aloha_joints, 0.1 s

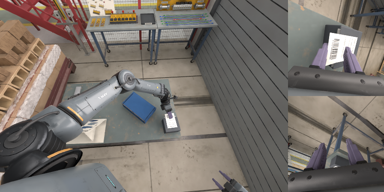R joints 81 81 -123 109 -26 -2 23, 390 -378 149, 29 34 -90, -96 10 -27, 50. L joints 73 13 -130 51 -17 44 -64, 534 51 88, -20 -62 -76, -52 -59 62, 40. Torso joints 629. Base. Head 41 62. Camera 208 42 893, 35 31 -88, 66 -75 0
[1.278, 0.229, -2.272, 0.886, -0.294, 0.776, -1.115, 0.42, 1.410, 1.407, -2.155, 1.905, -0.452, -0.036, 0.402, 0.53, 0.629, 0.000, 0.000, 0.000, 0.720, 1.081]

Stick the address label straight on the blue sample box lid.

[1.304, 0.249, -2.264, 0.941, -0.306, 0.754, -1.108, 0.42, 1.410, 1.407, -2.155, 1.905, -0.452, -0.036, 0.402, 0.53, 0.629, 0.000, 0.000, 0.000, 0.720, 1.081]
